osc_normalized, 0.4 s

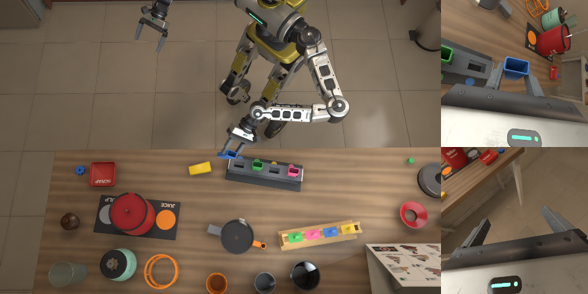R 453 -326 991, 77 16 -62, 21 -98 0, 110. L 554 292 972, 77 7 -63, 49 -70 52, 43. Base. Camera 879 595 2288, -23 -25 -94, -71 70 -1

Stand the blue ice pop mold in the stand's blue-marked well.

[0.000, 0.000, 0.000, 0.000, 0.000, 0.000, -1.00, -0.081, 0.156, -0.027, 0.649, 0.171, 0.069, 0.32, 0.000, 0.000, 0.000]
